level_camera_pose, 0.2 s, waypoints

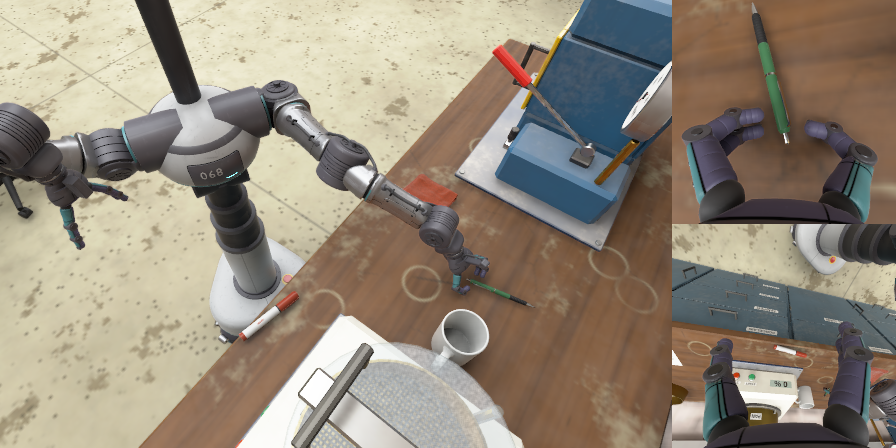R -374 513 342, 17 98 -6, 34 0 94, 83, tips 0 -50 96, 8 49 97, -8 49 97. L 297 732 330, 57 76 -32, -68 21 -70, 30, tips 0 21 84, 8 -20 85, -8 -20 85. Camera 738, 1 84 55, 100 -1 0
R406628336517598494534500594083t500500500i500500500m500500500 L574683333557576468432521430030t500500500i500500500m500500500

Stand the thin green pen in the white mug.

L575684332t500499500
